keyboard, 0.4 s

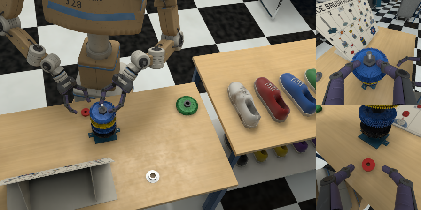R -240 1335 938, 55 72 -42, -61 1 -79, 67, tips 0 -42 146, 0 42 147. L -111 1184 837, -55 59 -59, -73 1 68, 37, tips 0 27 146, 0 -27 147. Base. Camera 1381, 7 81 58, 100 -9 0

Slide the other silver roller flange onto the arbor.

R> d1 L> d76 r6 s21 k2 q8 j2 z25 thumb 0 6 0 index 0 -5 0
